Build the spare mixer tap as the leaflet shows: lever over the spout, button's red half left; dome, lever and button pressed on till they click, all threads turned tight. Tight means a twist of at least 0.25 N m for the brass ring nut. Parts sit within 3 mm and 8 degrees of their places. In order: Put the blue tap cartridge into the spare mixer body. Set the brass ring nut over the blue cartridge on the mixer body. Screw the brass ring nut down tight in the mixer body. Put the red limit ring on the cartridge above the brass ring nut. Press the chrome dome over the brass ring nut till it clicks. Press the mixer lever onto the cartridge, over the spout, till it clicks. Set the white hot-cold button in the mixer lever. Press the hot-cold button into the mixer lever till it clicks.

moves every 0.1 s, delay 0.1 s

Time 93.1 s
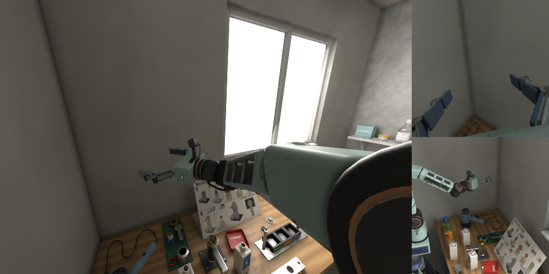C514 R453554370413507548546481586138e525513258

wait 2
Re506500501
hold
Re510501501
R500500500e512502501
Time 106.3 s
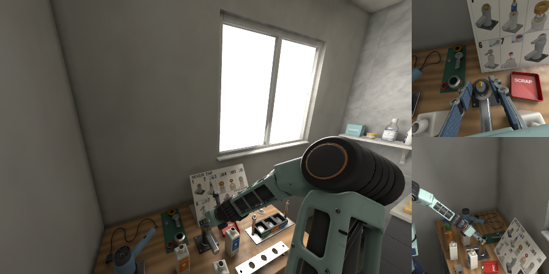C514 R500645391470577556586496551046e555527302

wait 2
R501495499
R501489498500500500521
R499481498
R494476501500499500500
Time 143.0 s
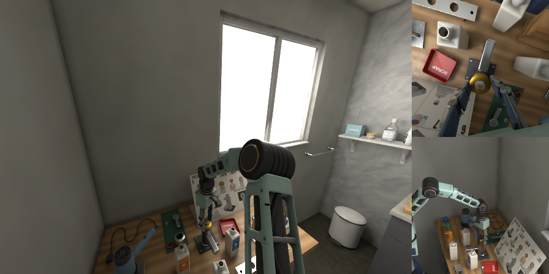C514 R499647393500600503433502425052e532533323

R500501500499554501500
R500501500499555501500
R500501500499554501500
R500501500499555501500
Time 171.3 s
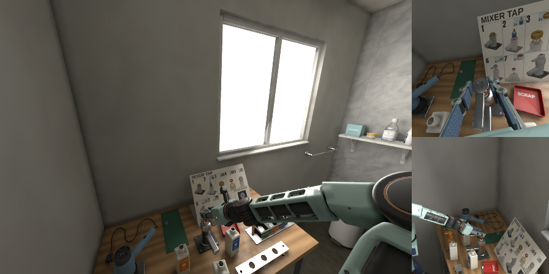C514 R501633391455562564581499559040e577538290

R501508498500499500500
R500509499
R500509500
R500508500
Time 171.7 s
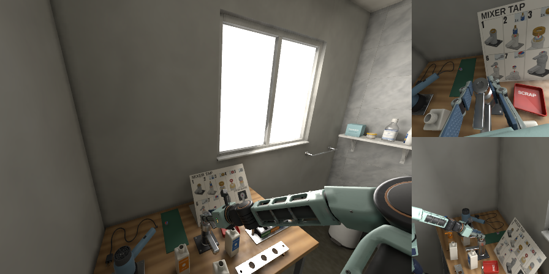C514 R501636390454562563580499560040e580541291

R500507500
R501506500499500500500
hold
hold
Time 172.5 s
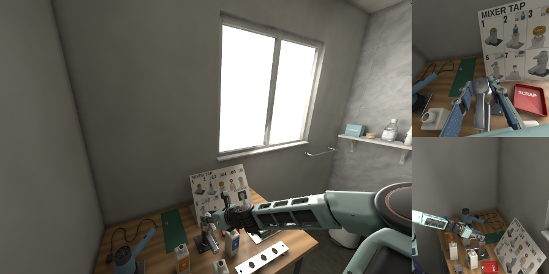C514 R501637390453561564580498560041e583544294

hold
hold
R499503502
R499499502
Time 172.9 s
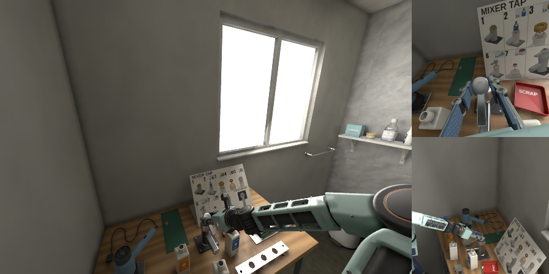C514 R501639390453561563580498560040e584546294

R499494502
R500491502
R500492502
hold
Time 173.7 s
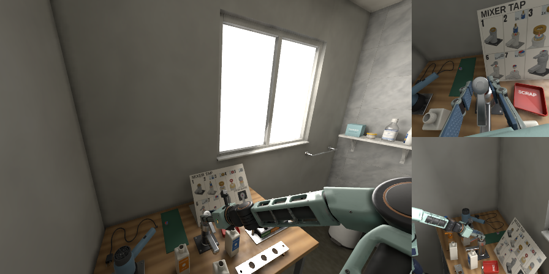C514 R501637390453562563580499560040e581542292

R500489500
R500489499
hold
R500498500
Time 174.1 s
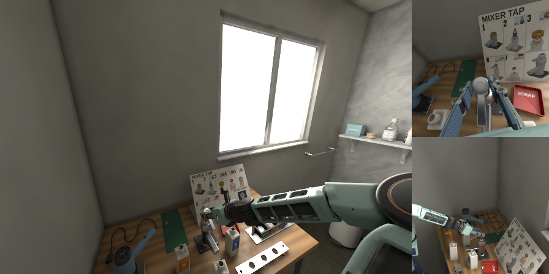C514 R501632390454563563580499560040e578538289

hold
hold
R500501500498500499500
R499502500494500497500
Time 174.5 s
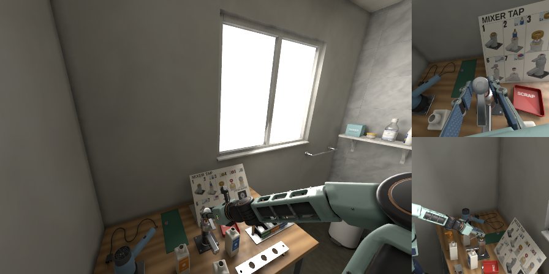C514 R501632390454563562580499560040e577537289

R498503501489501494500
R497504502486501491500
R497503502485501490500e420466510
R498502502485502490500e435480510
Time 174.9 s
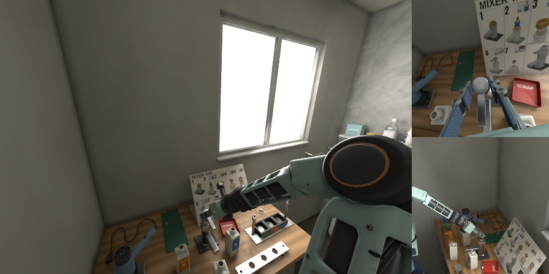C514 R501634390460576551580502559040e557525293

R500503501487502491500
R500505501489502492500
R500508500493501495500
R500510500
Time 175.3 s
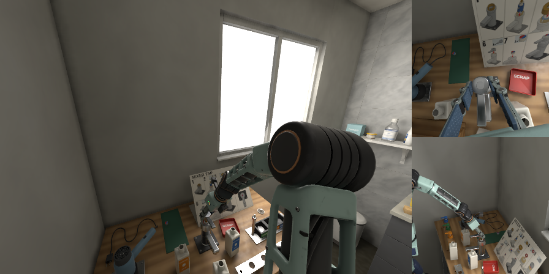C514 R500634391470587539582503557040e536519297

R501510500
R500509500500500500500
R500508498
hold
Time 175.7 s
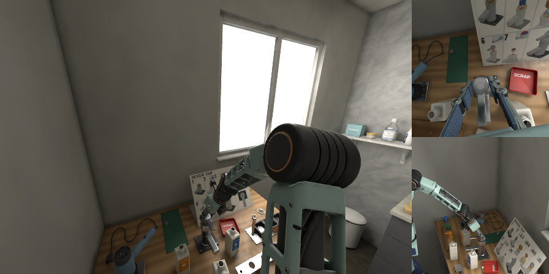C514 R500638392472588537582503557040e535520301

hold
R500503498
R500506498
R501508498
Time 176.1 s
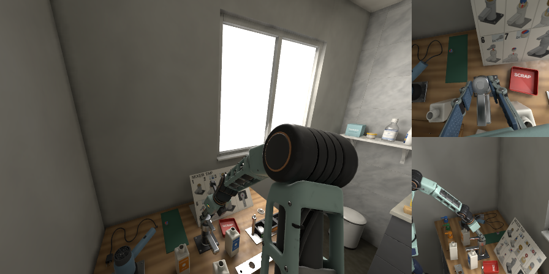C514 R500639392472588537582503557040e536521301

R501510498
R501513498
R501515498
hold
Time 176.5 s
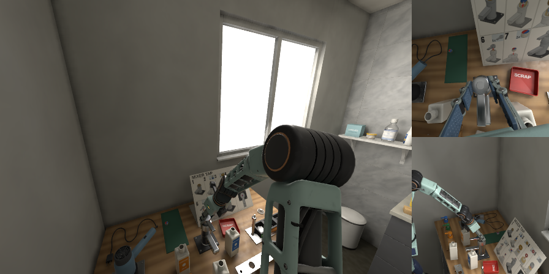C514 R500640393472588538582502557041e536521303

R501514498
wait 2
R501510498
R501506498
R501501498
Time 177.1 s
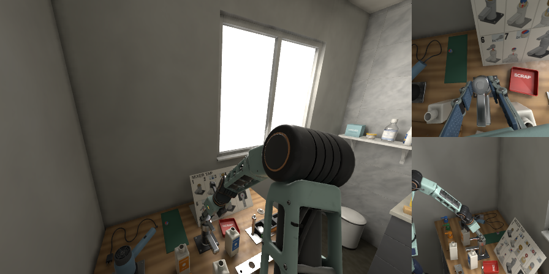C514 R500640392472588538582501557040e536521303

R501498498
R501497498
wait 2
R501498498
R501500498498500501515
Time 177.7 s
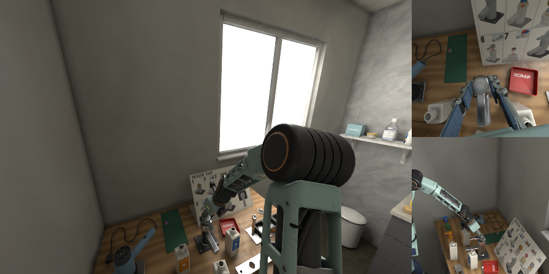C515 R500640392473588538582501557040e535521301

hold
hold
hold
hold
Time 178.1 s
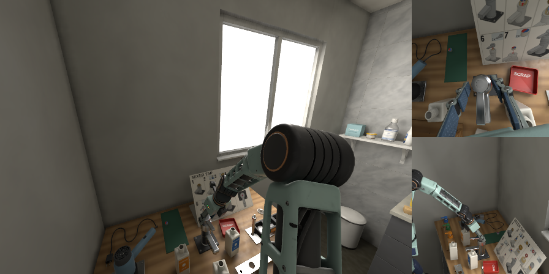C514 R500640391473589537582502557056e535521302

hold
hold
R500496500
R501492499501500501500
R501485498502500501500
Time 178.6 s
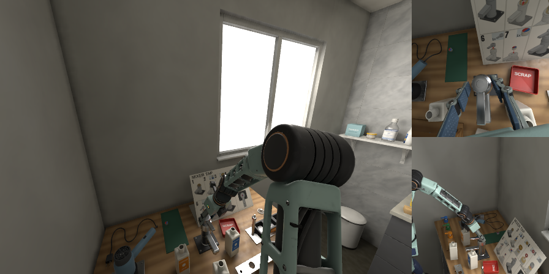C514 R500640391472589536582503557056e535521302

R499481498503499502477e503495485
R487487502504499503500
R477498508504499503500
R470505512505499503500
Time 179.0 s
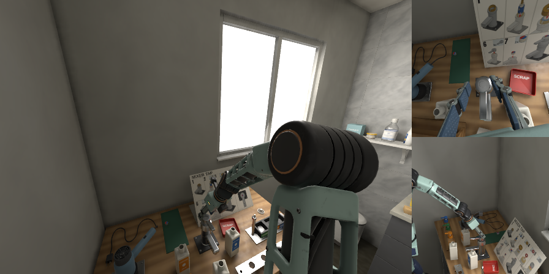C514 R499633391470586540582502557049e535519297

R469509512505499504500
R468513512506499504500
R465516514506499504500
R459520516506499504500
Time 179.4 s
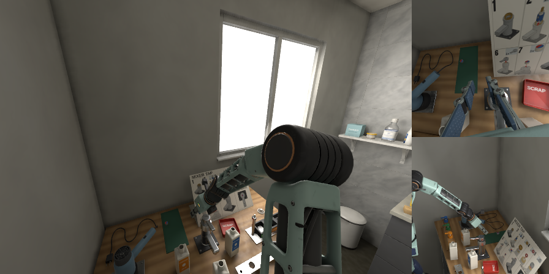C514 R486636396464582546581502559033e536522304

R456522517506499503500
R455523517506499503500
R456523517506499504500
R460522516506499504500
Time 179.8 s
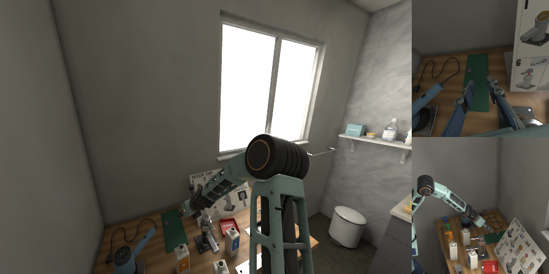C514 R467645404459576552579501561033e533530319

R462521515506499504500
R466520513506499504500e491528529
R472519512505499503500e493528526
R481519511504499503500e499527522
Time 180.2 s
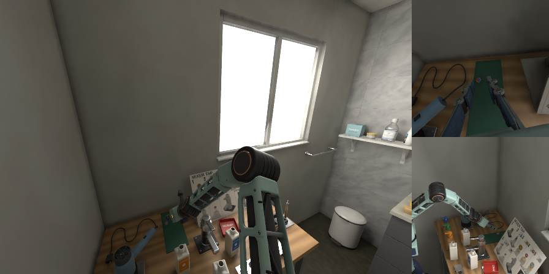C514 R452653409455569556578501562033e529543333

R490518509503499502500e503525518
R495513505503499502500e504519512
R497508503e503512508
Re502506504
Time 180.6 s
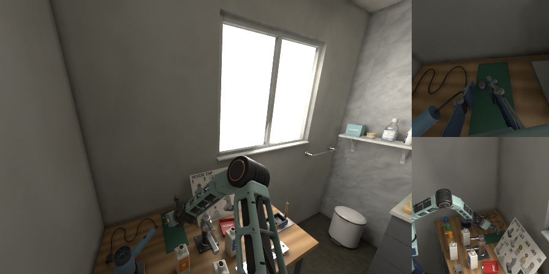C514 R445661414451564559577500563033e529552341

R500501501
hold
hold
R498505501
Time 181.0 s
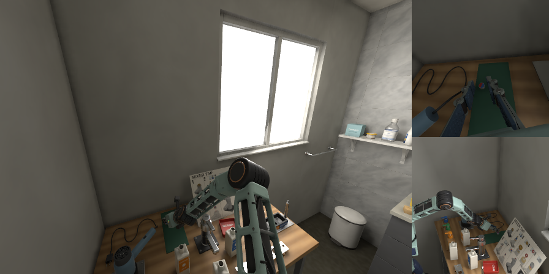C514 R444662415451563560577500564033e529554342

R496510503
R493517506
R493520508
R494518507
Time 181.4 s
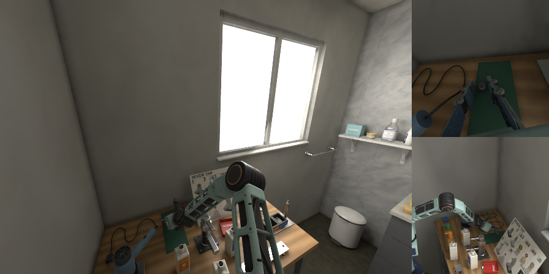C514 R442668416451564559577500564033e528558345

R496512505
R498506502
hold
hold
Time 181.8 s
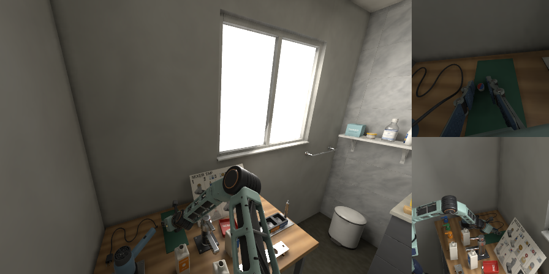C514 R441672418451563560577500564033e527564348

R500500499500500500477
hold
R500500500
hold
hold
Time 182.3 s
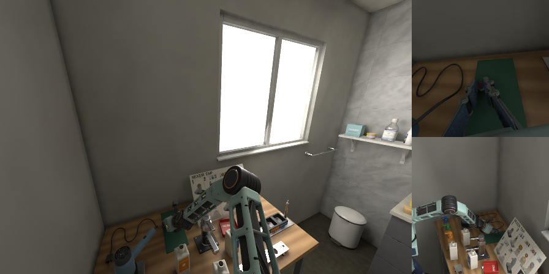C514 R441672418451563560577500564017e527564348

hold
hold
hold
R500496500
R500491500
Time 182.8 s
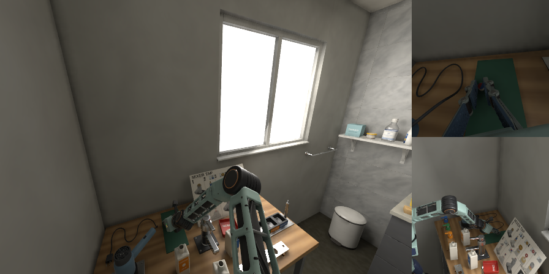C514 R441672418451563560577500564017e527564348

R501482500500498500500
R504474499500497500500
R513470495500496500500
R521471491500495500500
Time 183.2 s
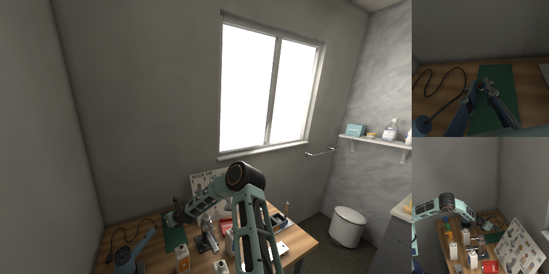C514 R442663418449563558575500566017e528558345

R528475489500495500500
R531477487500494501500
R532478486500493501500
R534478486500494501500
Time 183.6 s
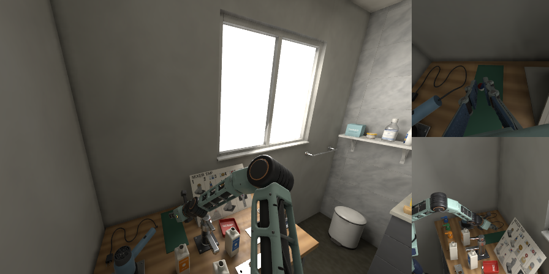C514 R455653412445564554570500571017e542550336

R538477484500494500500
R541476482500494500500
R544475481501493501500
R546475482501493501500
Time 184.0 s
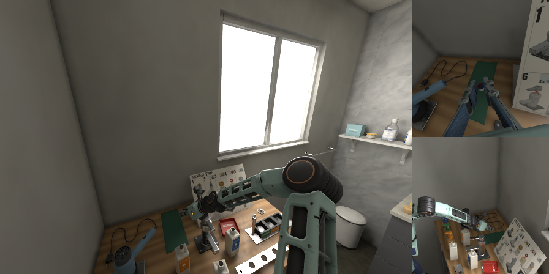C514 R471643404441564549564499577017e561546324

R544476483500493501500
R541478483500494501500e539508460
R539479483500494501500
R539480483500495501500
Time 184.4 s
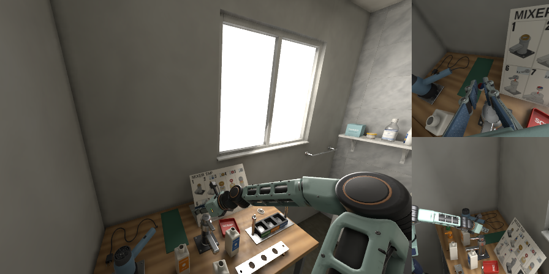C514 R487635397437564544557499582017e579547306

R534486486500495501500
R525494490500496501500
R513502496
R504506499500499500500
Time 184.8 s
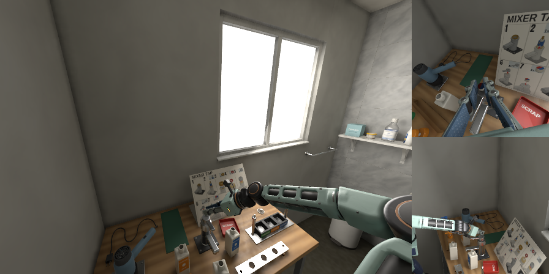C514 R502629391434564540551499586017e588550293

R500505500
hold
hold
hold
R499502501
